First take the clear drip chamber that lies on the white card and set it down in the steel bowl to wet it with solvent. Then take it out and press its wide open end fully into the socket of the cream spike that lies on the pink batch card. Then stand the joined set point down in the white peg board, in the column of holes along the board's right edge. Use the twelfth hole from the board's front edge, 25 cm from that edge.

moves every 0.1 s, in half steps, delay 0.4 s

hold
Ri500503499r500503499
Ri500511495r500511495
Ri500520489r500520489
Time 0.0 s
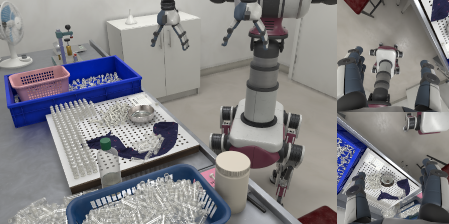C529 R498597581500600500595500468126t500425645i523574647m500574647r477574647e552481589 L567584531500600500405500532126t500576645i523426647m500426647r477426647e644504533

Ri500519489r500519489
Ri500516489r500516489
Ri500511491r500511491
Ri500507494r500507494
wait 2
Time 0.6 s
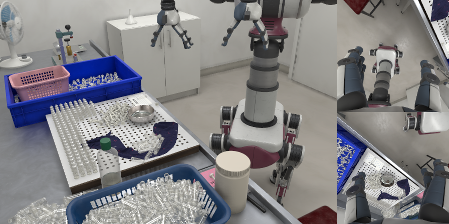C529 R498597581500600500595500468126t500425645i523594636m500574647r477594636e552481589 L567584531500600500405500532126t500576645i523426647m500426647r477426647e644504533

R500500498
R497504492496502500500
R494510481490506501500
R490514467484510504500
R487518453480514504500e460492519
R483520442474518505500e443492529
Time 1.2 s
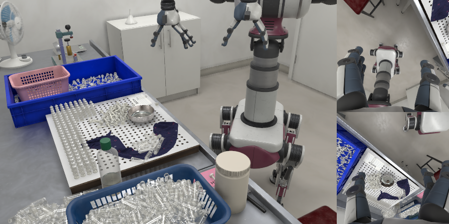C529 R498597581500600500595500468126t500424645i523602629m500574647r477602629e552481588 L567584531500600500405500532126t500576645i523426647m500426647r477426647e644504533

R480520434470524505500e434492536
R478518430468530506500e426496541
R480516430468538504500e415500548
R482514432472542501500e405506553
R489514439476542499500e398516556
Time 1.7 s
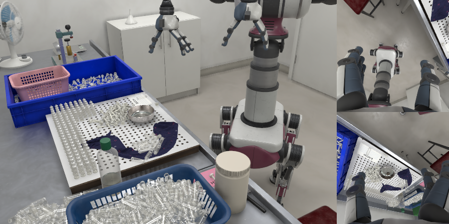C529 R494601569496599483590496457126t500424645i523602629m500574647r477602629e543480592 L567584531500600500405500532126t500576645i523426647m500426647r477426647e644504533

R498518446481538496500e392528559
R511524456491532493500e386544557
R517522458497522494500e385562553
R526524467505512493500e387576549
R523518473507502495500e395590546
